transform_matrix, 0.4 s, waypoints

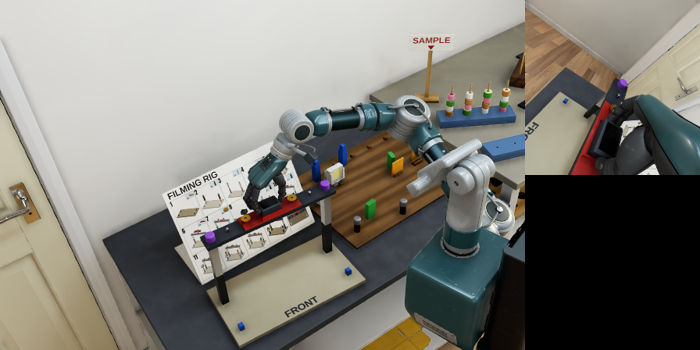R 535 100 1065, 0 3 -100, 34 94 3, 56, tips 15 11 124, 24 82 125, 7 83 125, -10 43 56, -22 42 51. Base. Camera -286 852 2085, 57 -52 -64, -73 -67 -11
matrix: -0.939 0.344 0.003 0.535 0.344 0.938 0.030 0.100 0.008 0.030 -1.000 1.065; gripper: 0.056; thumb: 0.015 0.011 0.124; index: 0.024 0.082 0.125; middle: 0.007 0.083 0.125; ring: -0.010 0.043 0.056; little: -0.022 0.042 0.051
base: 0.000 0.000 0.000

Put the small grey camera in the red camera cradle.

matrix: -0.940 0.340 0.011 0.534 0.340 0.940 0.024 0.100 -0.002 0.026 -1.000 1.075; gripper: 0.068; thumb: 0.015 0.005 0.124; index: 0.024 0.088 0.125; middle: 0.007 0.088 0.125; ring: -0.010 0.042 0.058; little: -0.022 0.041 0.052
